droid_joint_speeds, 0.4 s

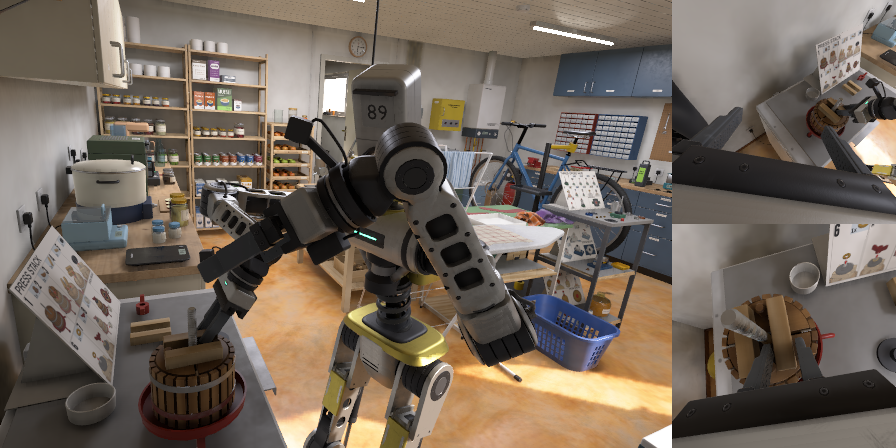R joints 98 22 -96 110 -119 92 104, 480 -59 153, 55 -14 -82, -26 -97 -1, 32. L joints 90 43 -33 71 -87 94 -34, 561 251 431, 49 -64 -59, -85 -49 -18, 110. Torso joints 463. Base. Camera 766 631 601, -64 -72 -28, -76 65 7

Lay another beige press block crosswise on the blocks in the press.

[0.15, 0.16, 0.16, 0.26, 0.20, 0.18, 0.02, 0.71, 0.00, 0.00, 0.00, 0.00, 0.00, 0.00, 0.00, 0.00, 0.000, 0.000, 0.000, 0.000]
